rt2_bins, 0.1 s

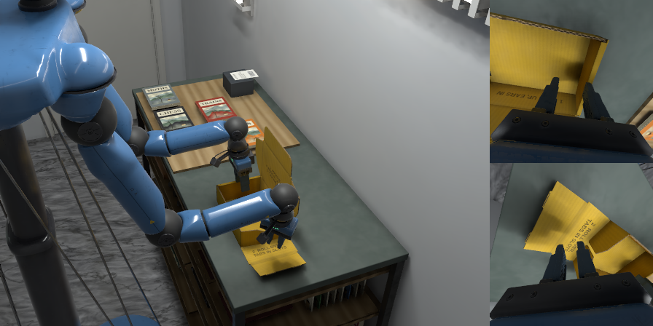R 534 -208 85, 5 27 -96, -70 70 16, 23. L 542 81 86, 10 0 -99, 2 100 1, 44. Base. Camera 30 -1215 1189, 30 75 -59, 93 -37 1

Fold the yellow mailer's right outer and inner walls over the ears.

0 127 115 123 139 137 99 254 128 128 127 128 128 128 137 128 128 128
